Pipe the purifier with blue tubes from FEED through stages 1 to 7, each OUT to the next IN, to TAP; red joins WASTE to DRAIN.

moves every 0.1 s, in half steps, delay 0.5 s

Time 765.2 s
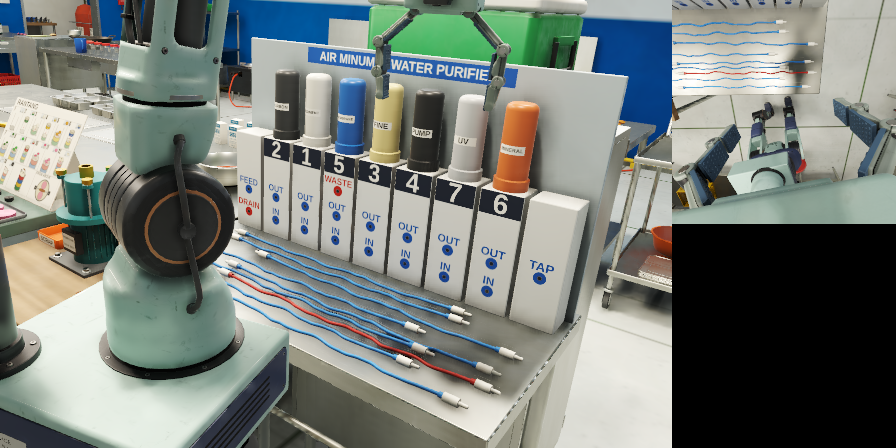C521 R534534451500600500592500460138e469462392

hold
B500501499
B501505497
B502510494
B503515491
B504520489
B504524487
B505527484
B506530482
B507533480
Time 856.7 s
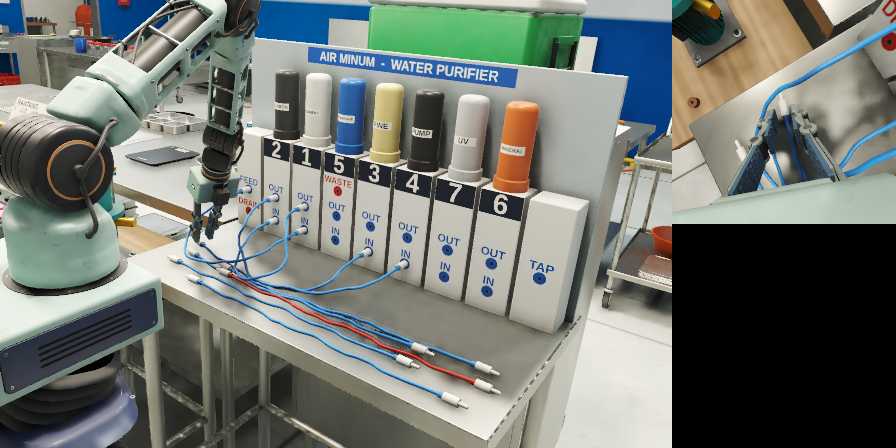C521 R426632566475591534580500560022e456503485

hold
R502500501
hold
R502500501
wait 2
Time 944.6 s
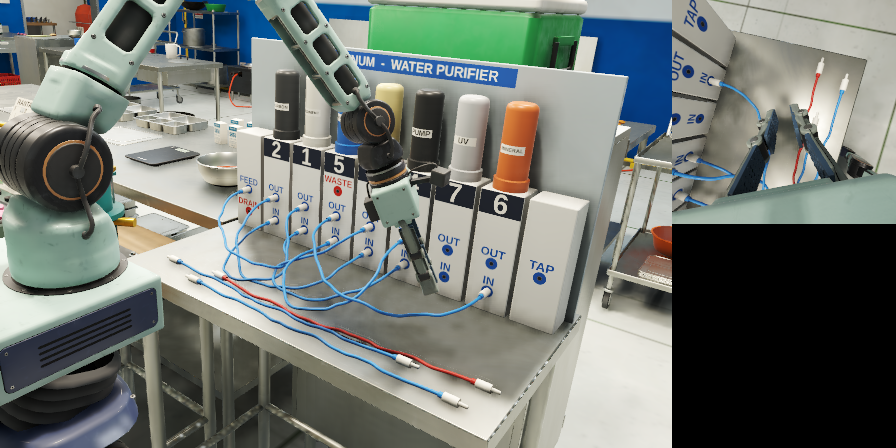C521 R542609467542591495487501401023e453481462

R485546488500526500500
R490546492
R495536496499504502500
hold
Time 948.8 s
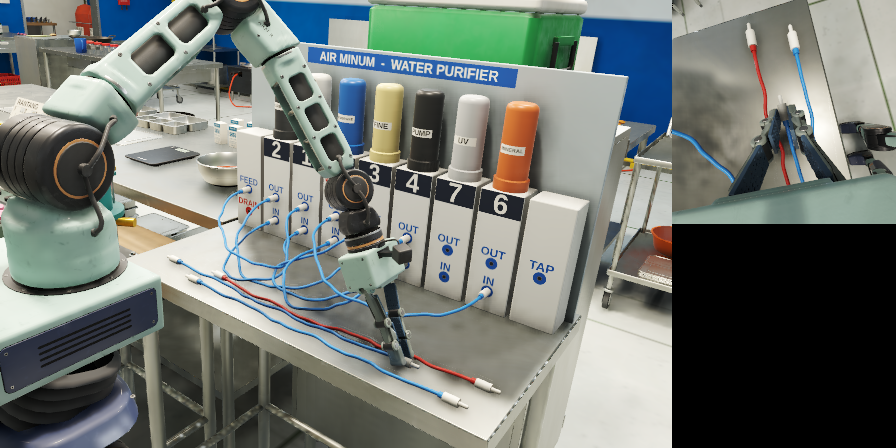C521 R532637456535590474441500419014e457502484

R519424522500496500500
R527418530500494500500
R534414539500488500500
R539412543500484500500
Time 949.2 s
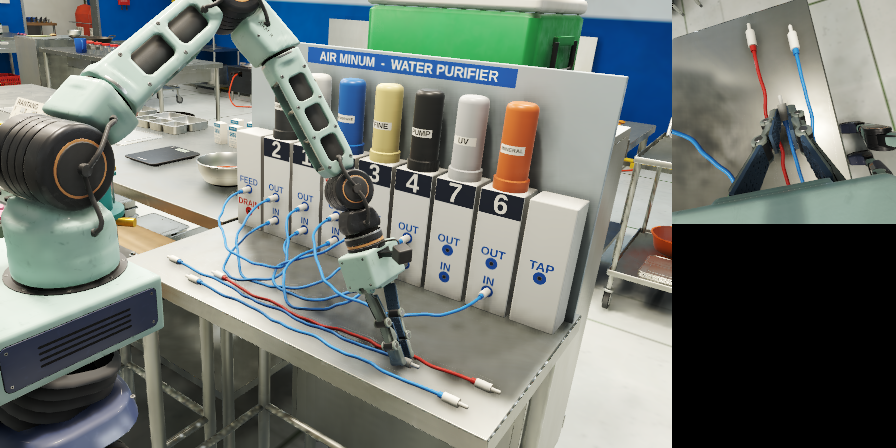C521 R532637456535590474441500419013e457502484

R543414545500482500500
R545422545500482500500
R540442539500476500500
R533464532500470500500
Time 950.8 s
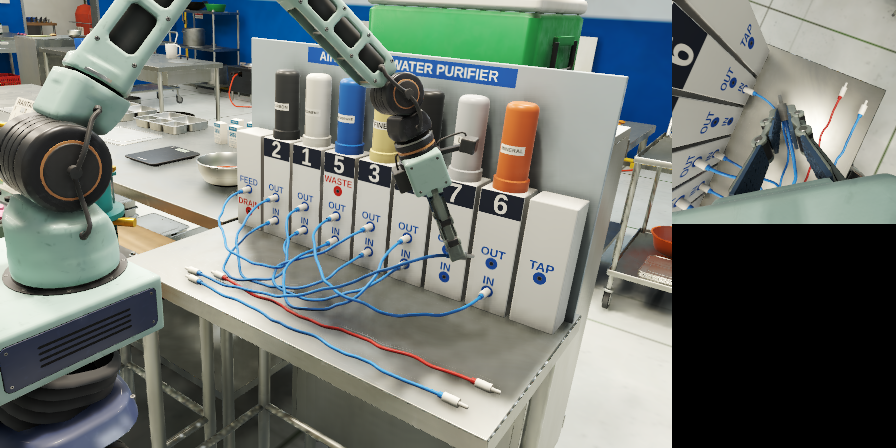C521 R554599479542591502505499400013e457481459

R520504514500462500500
R520506514500460500500
R522508515502460501500
R519510516502462501500
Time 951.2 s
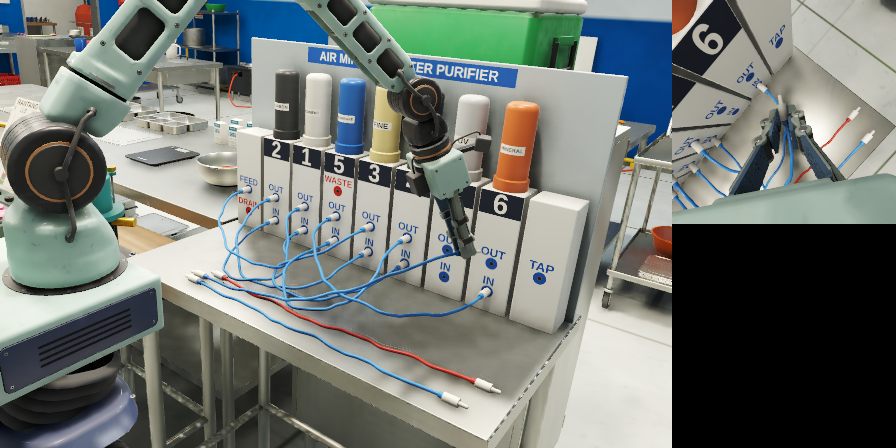C521 R559599481541591512530499405013e465482449

R518510514500466500500
R516512513500470500500
R517524517500482500500
R519536522
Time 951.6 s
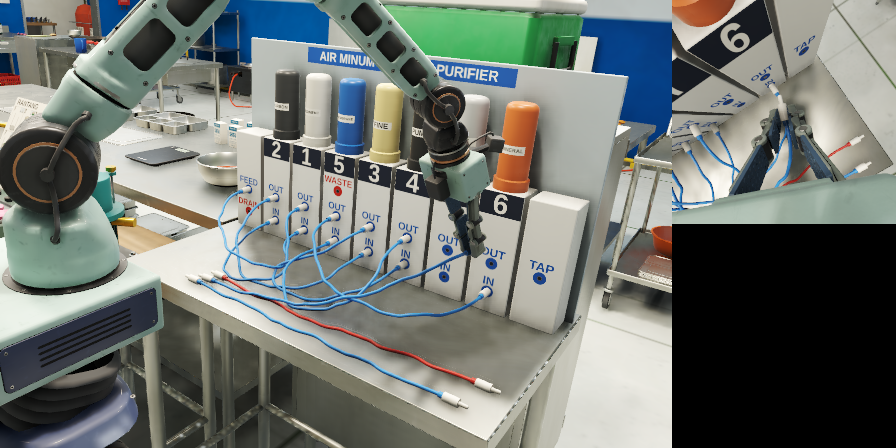C521 R564600485535591524558499419013e473485440

R517542524
R514538518501500498500
R507524509
R503508503
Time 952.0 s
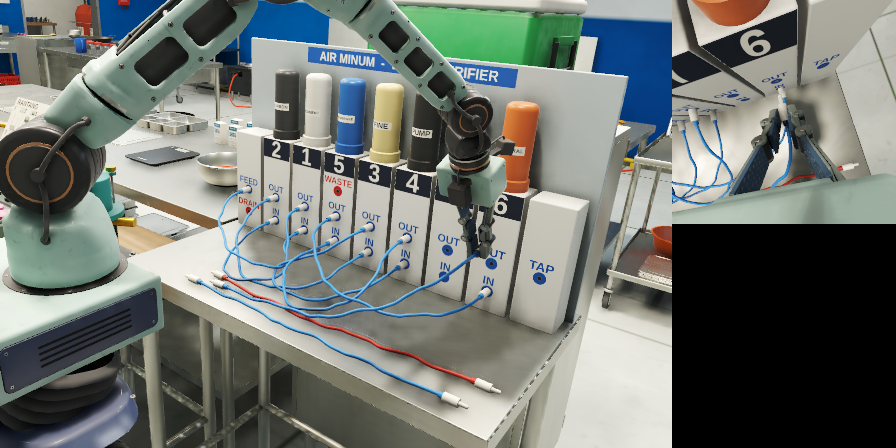C521 R568602488527591532577500437013e481492434

hold
hold
R504506506
R508510512
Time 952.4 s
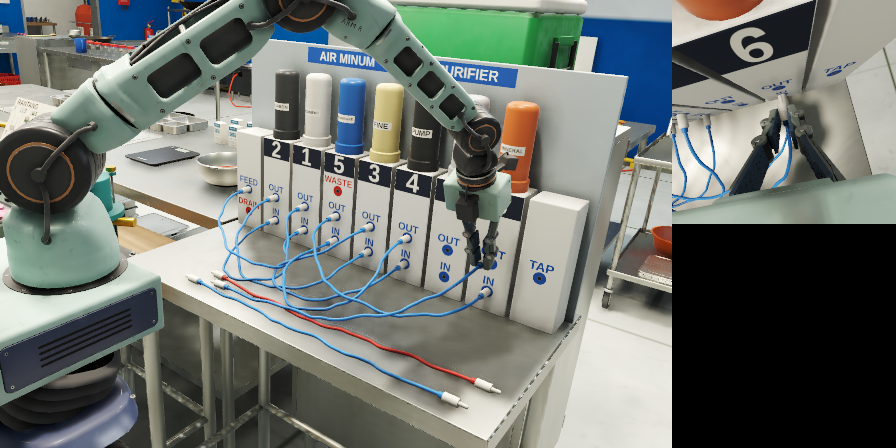C521 R571610493526591533579500439013e486499436

R508510512
R506506507
R502504505
R504502506
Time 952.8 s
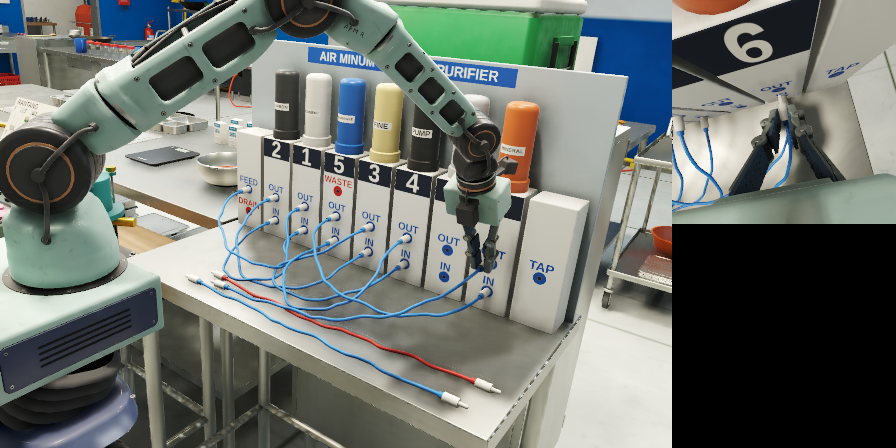C521 R572611493526591534579500439013e487500436

R504500506
R505498508
R506498511
R505498510501500498500
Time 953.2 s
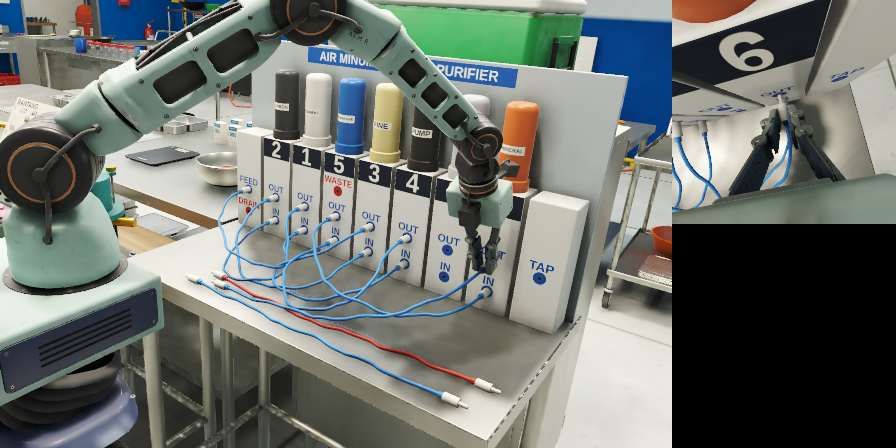C521 R573613495526591533579500439013e488502438

R508498514
R508498514
R508498514
hold
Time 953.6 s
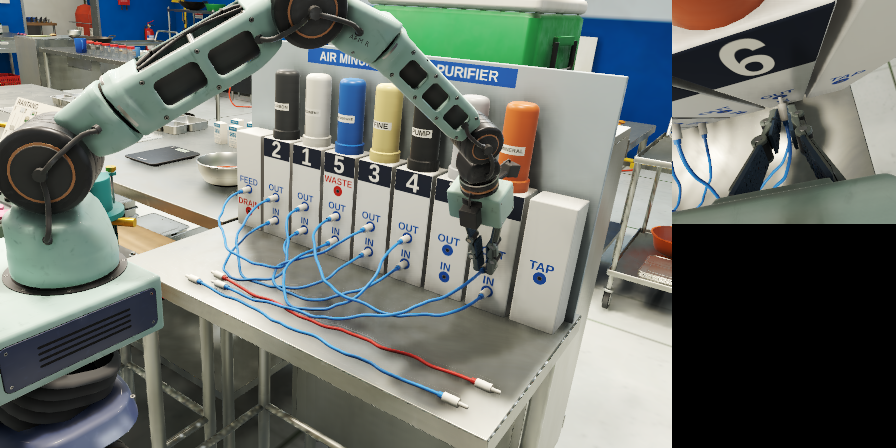C521 R574613496526591533579500439013e489503439

hold
R509498516505500498500
R510496523506498496500
R514496531507498494500
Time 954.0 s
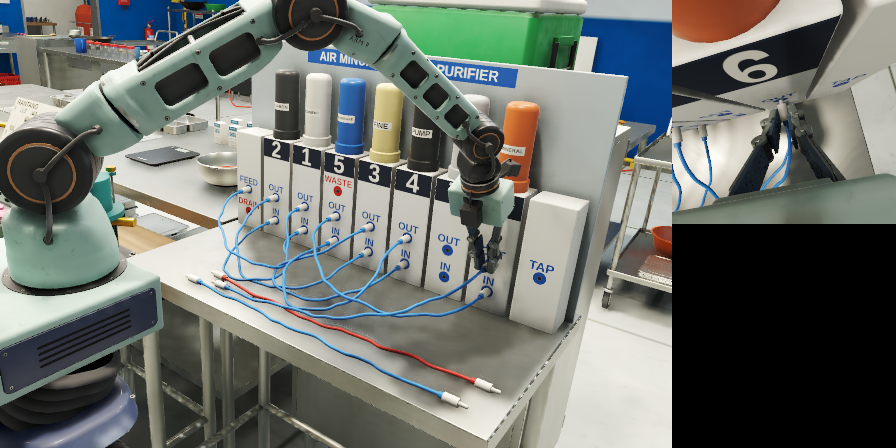C521 R575613497526591533579499439013e489504440

R515494538
R518492543509498493500
R518492543509498493500
R518490543
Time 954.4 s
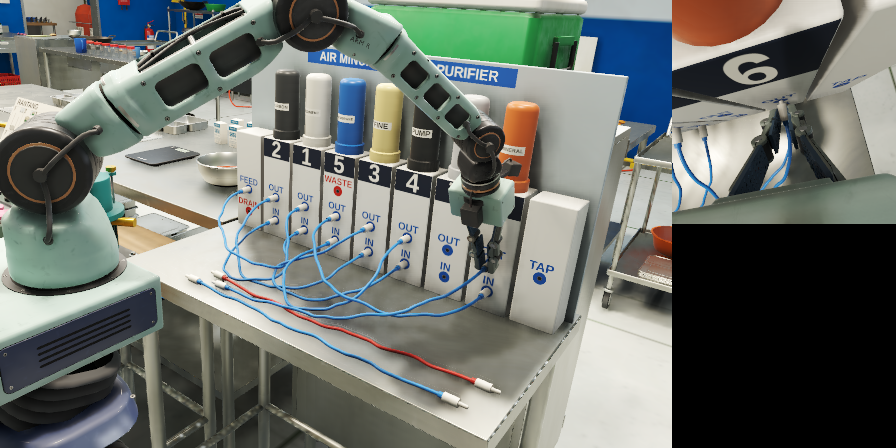C521 R575613497526591533579500439013e489504440

hold
R515494534507500494500
R511496521505500498500
R505498510503500499500
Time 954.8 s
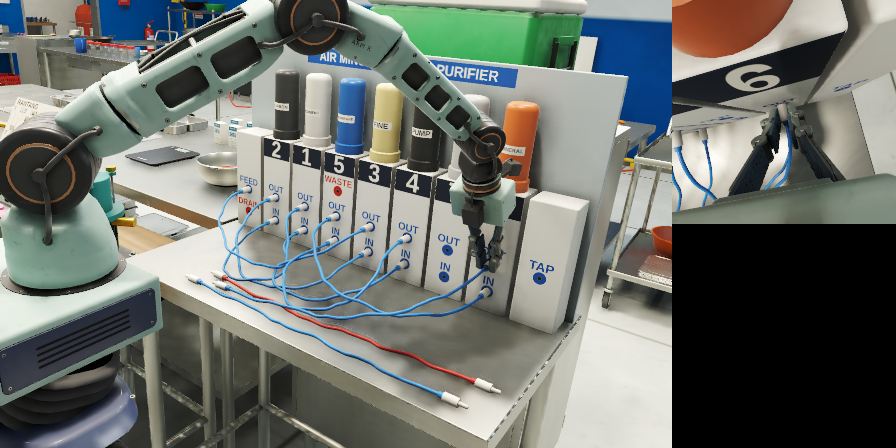C521 R576613498526590534579499439013e490505441

R499500502502500501500
R498500499
hold
hold
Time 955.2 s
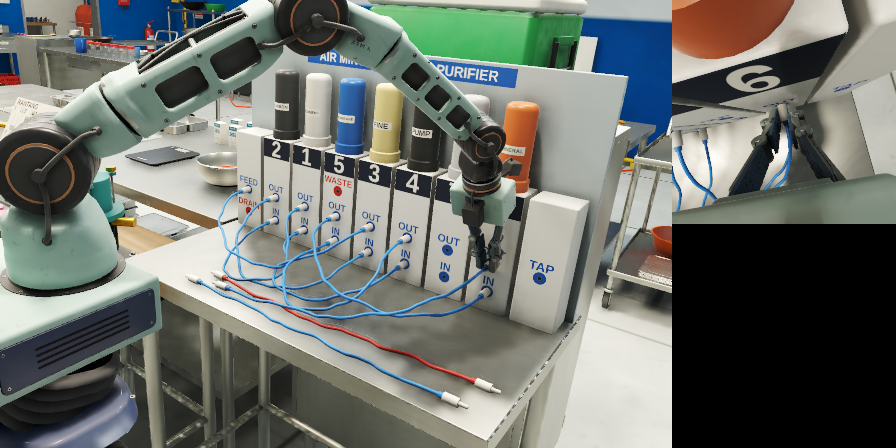C521 R576613498526591533579499439013e489506441

R497500501500500500513
hold
R498500499
hold
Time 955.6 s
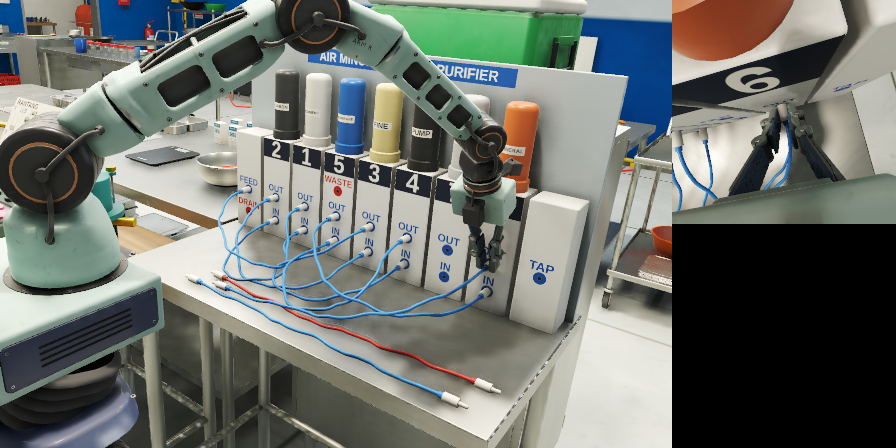C521 R576613498526591533579500439013e489505440

R498488495
R492464488
R481446484500498500496
R466446482500494500500
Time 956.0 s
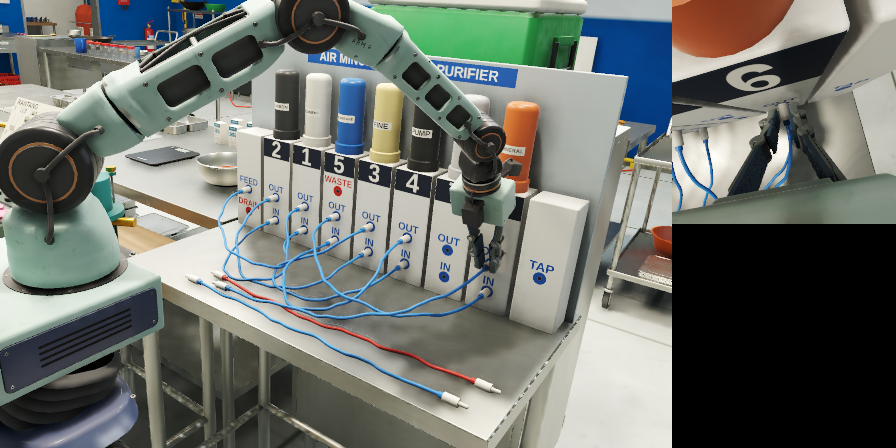C521 R575613498526591533579500439022e489505440

R446460485499484502500
R422476487499472502500
R405490491500464500500
R396498496500460500500
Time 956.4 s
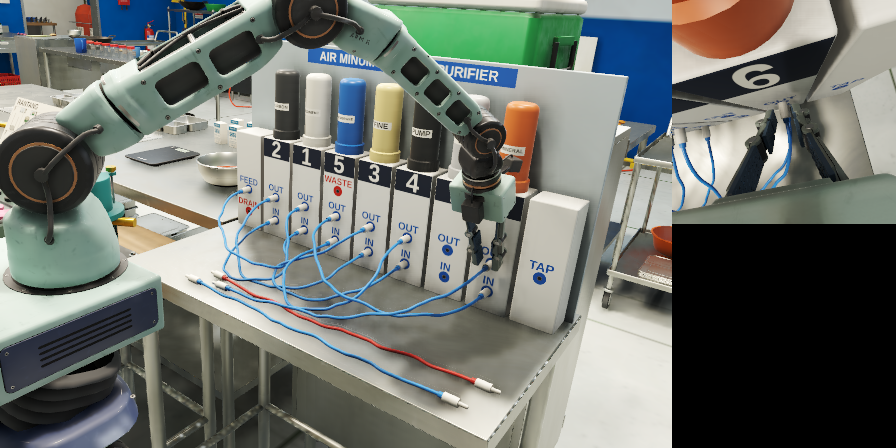C521 R575610497526591533579500439026e488502439

R397504505499462502500
R396512513499462502500
R397516518499460502500
R398516520499460502500
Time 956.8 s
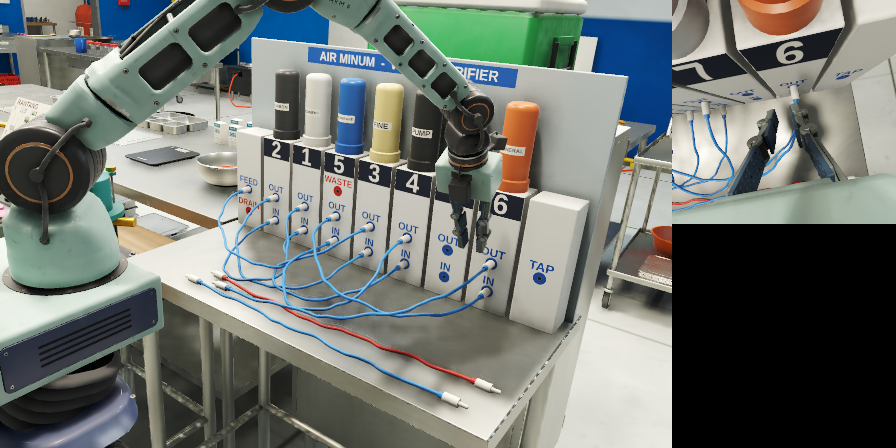C521 R563601494522591536586500448022e481492433

R400518521499462502500
R398518520499462502500
R400516521499462502500
R400516521501462503500
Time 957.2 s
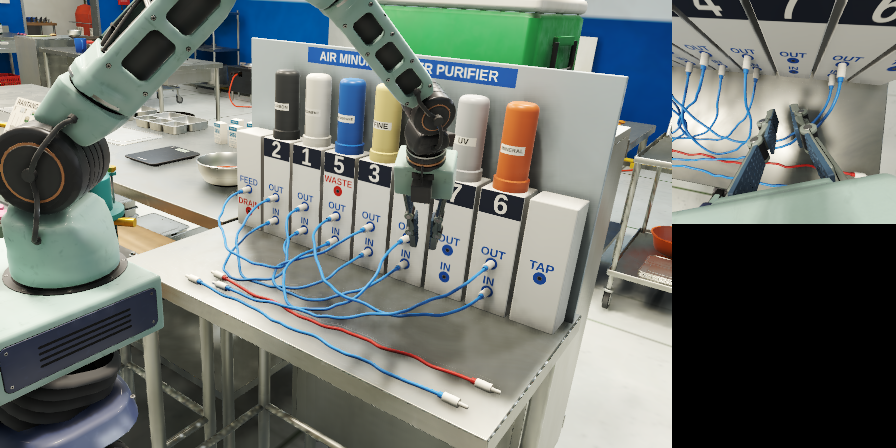C521 R541601494512591541597499474022e475485425

R400518521501462503500
R398518520499462502500
R399516523499462502500
R399516523499462502500
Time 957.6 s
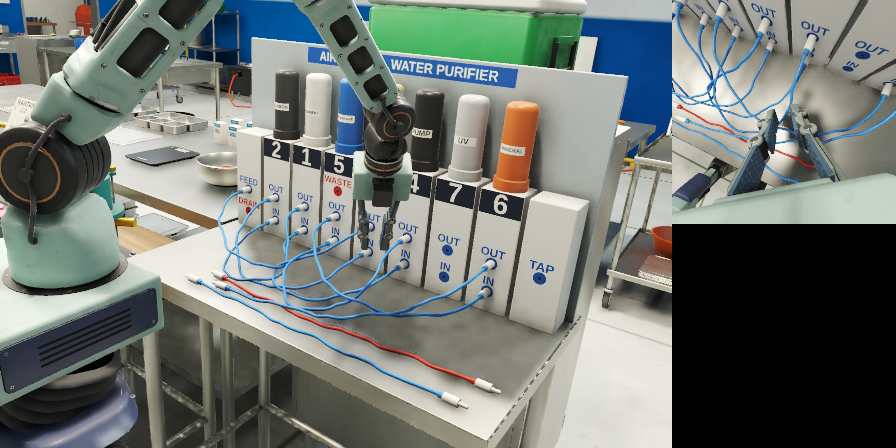C521 R519605499500591542600499503022e472482423

R397516522499460502500
R397516522499462502500
R401520522500462500500
R404526521500462500500
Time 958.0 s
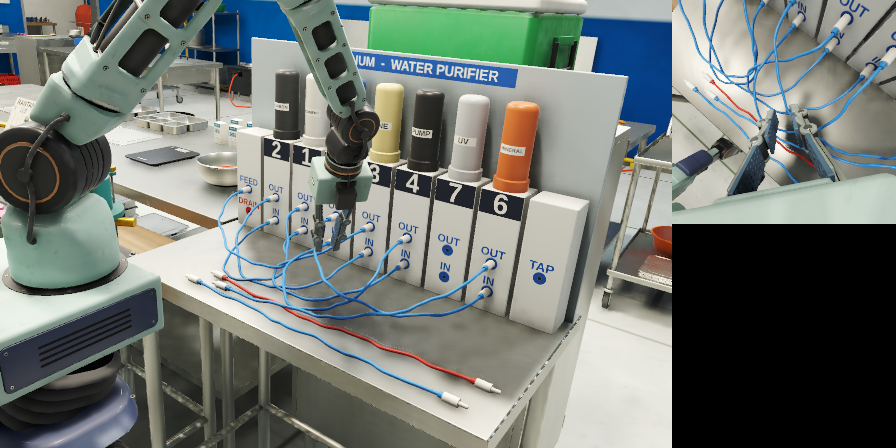C521 R500608502489591541596499528022e471482423

R407536519499462502500
R419548516499464502500
R442554512502472501500
R468552505502486501500
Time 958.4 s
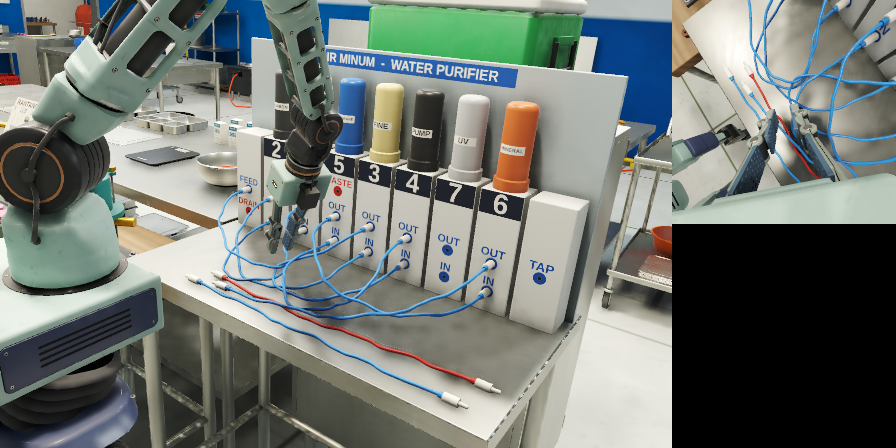C521 R474612508476591534582500557022e472482428

R487536501500496500500
R497516501
hold
hold
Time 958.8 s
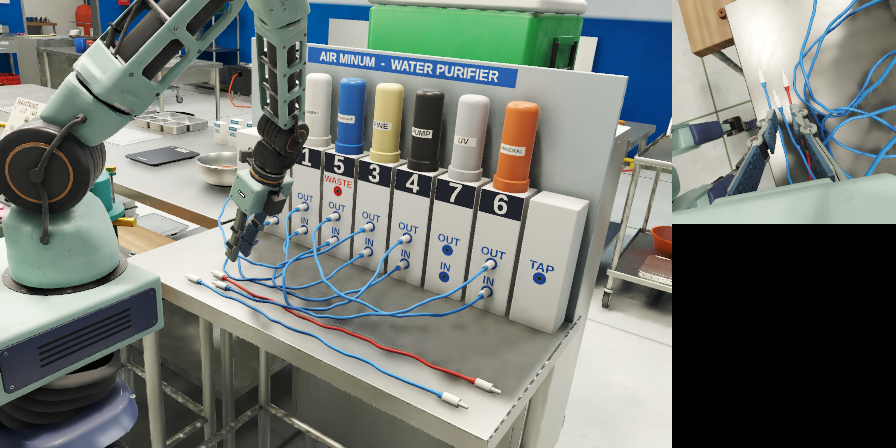C521 R455619512467591526563500578022e475487438

hold
hold
R497516501500498500494
R497532503502496501500
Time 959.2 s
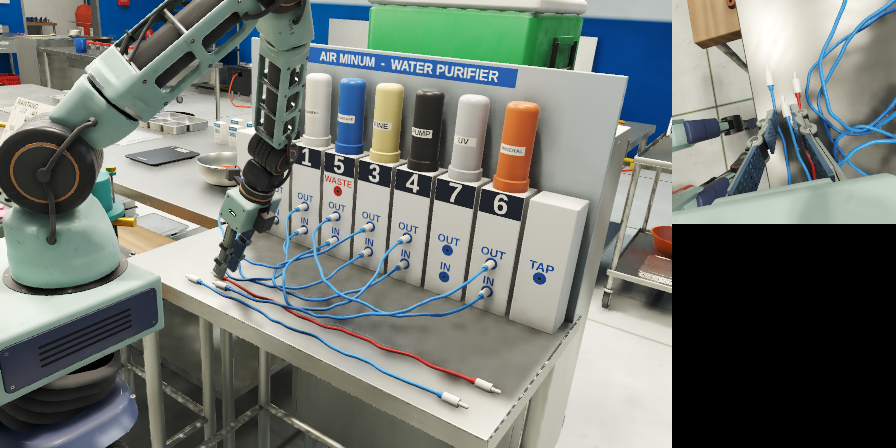C521 R450627513465591524558500582022e479492444

R499536504
R499530502
R495524502
R497520503500500500500
R497512501
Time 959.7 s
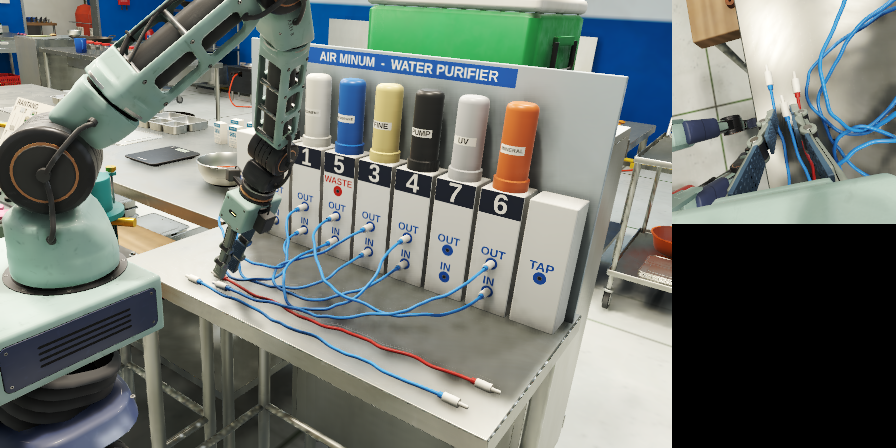C521 R450629513465591524558500582020e479493445

hold
R500502500500500500484
hold
hold
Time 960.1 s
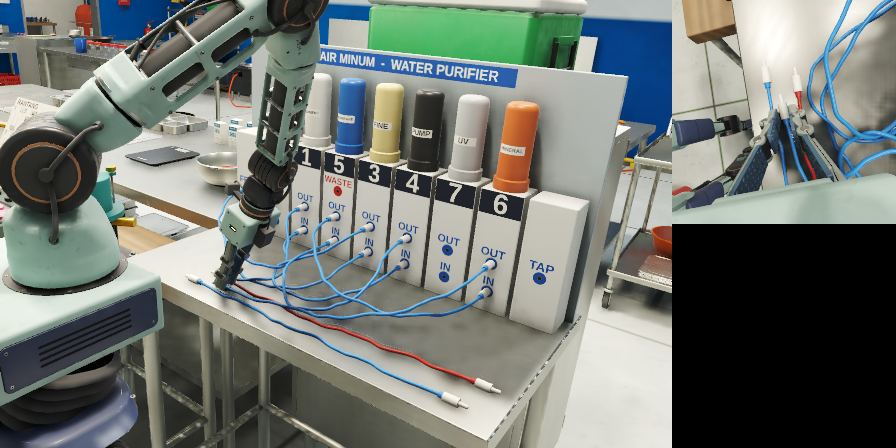C521 R449635514465590524556500583016e482499448

hold
hold
hold
hold
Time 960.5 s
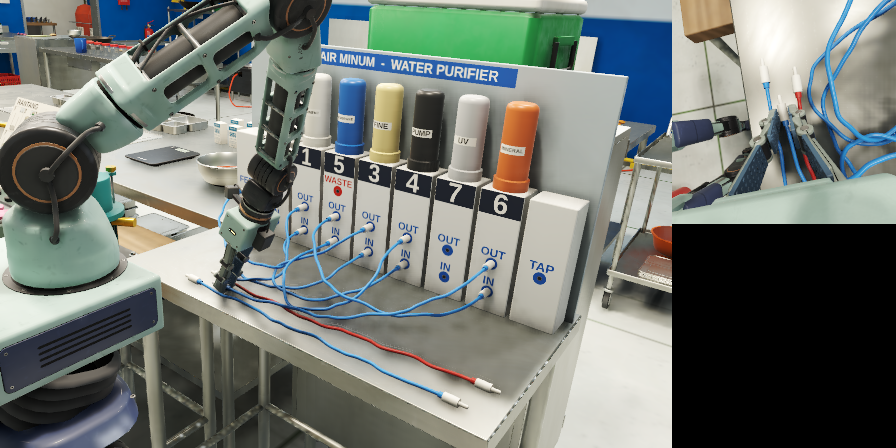C521 R449637514464590524556500583016e483500449

hold
R501472498500510500500
R503442497500522500500
R515424495500528500500
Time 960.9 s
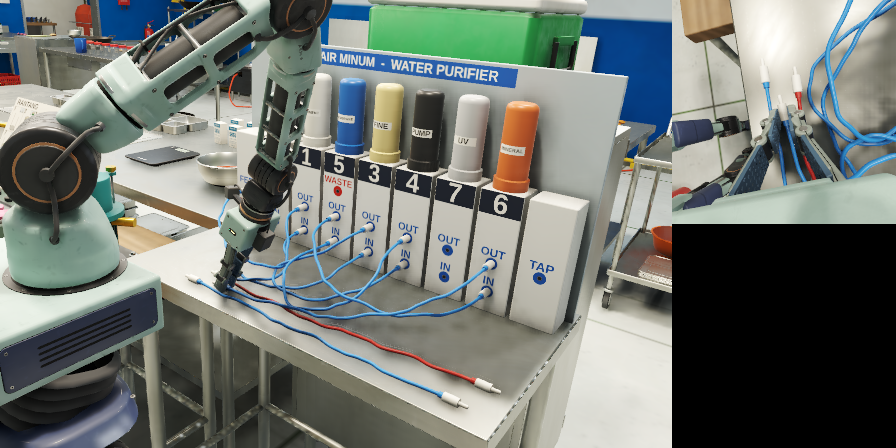C521 R449637514464590524556500583014e483500449

R530420495500532500500
R552420494499536502500
R566424491499538502500
R575430490499538502500
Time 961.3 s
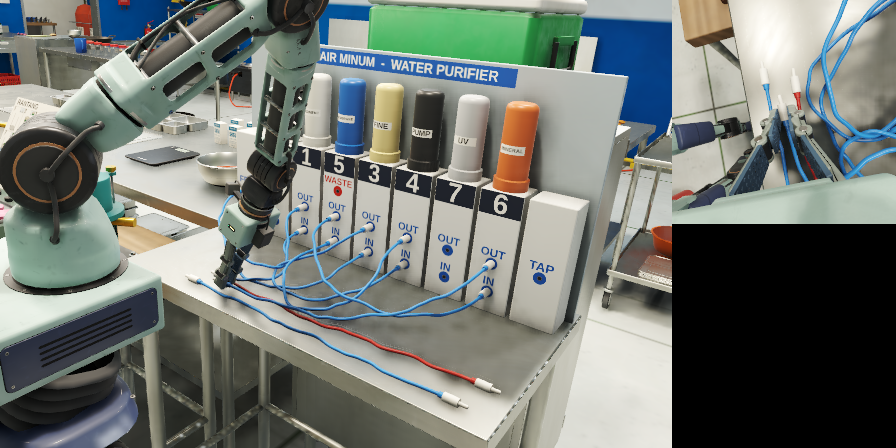C521 R449633514466590526561500580013e482498448

R581436491500538500500
R585446492500538500500
R587460491500538500500
R595472492500540500500
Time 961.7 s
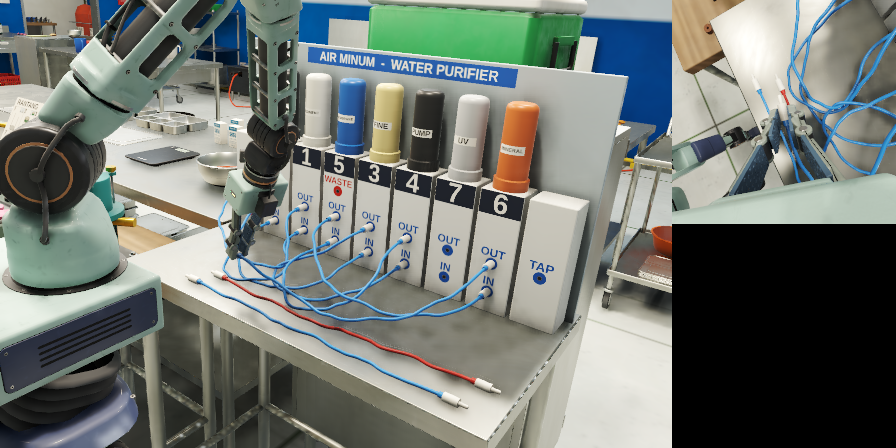C521 R458616512474590534579500562013e472484436

R596482490500538500500
R601490490501538498500
R603496489501538498500
R603500489500538500500
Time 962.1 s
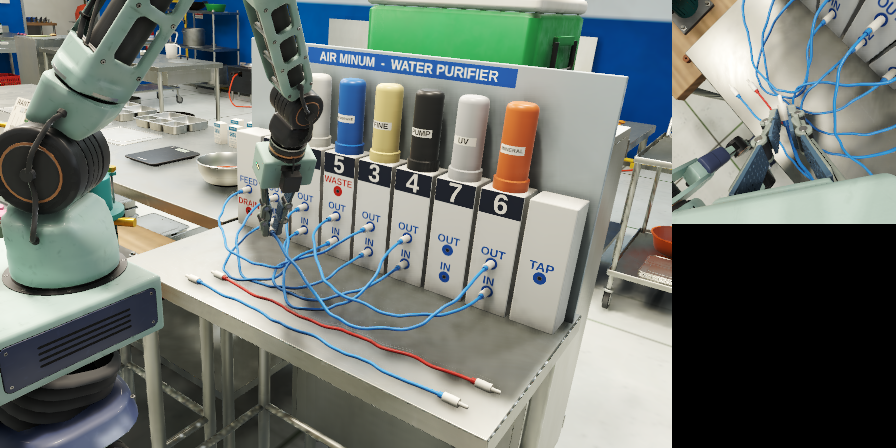C521 R475603510484590540593500537013e464476427

R602500490498538499500
R604504491499540497500
R600508492499538497500
R598520491501538498500
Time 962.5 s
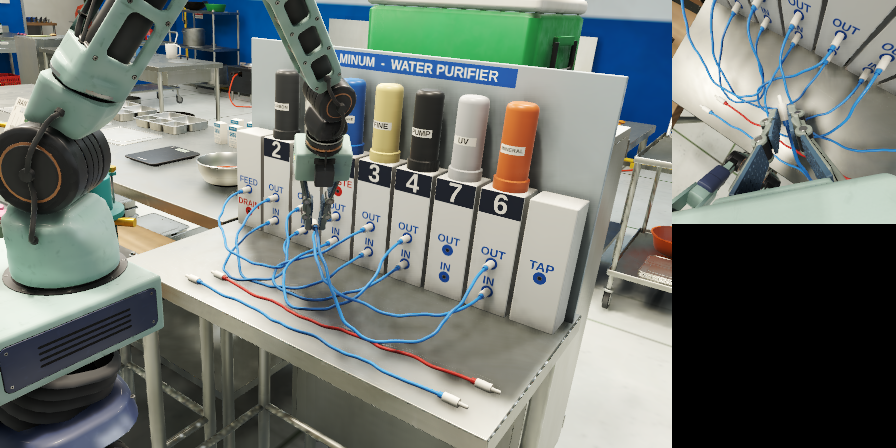C521 R494600508494590542599501513013e463475425

R594532491501538498500
R589544492499540497500
R584552494499538497500
R574556499499534497500
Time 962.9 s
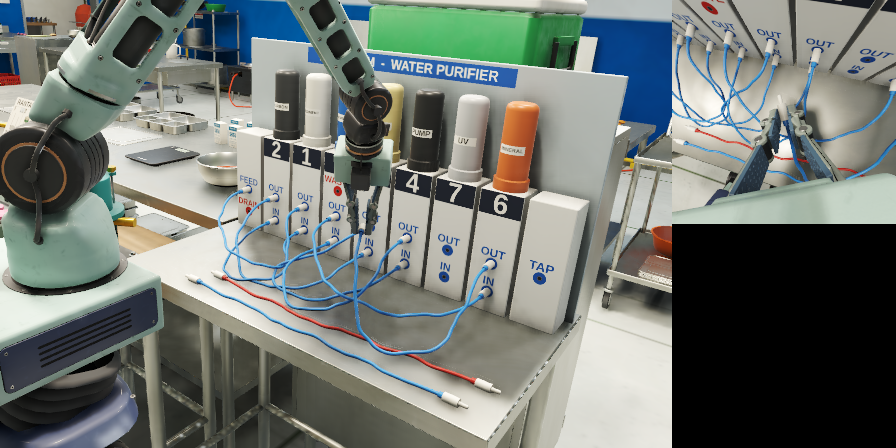C521 R519600506508591542598501480013e466478428

R559556502501530498500
R542550508501518498500
R530546512
R519544516
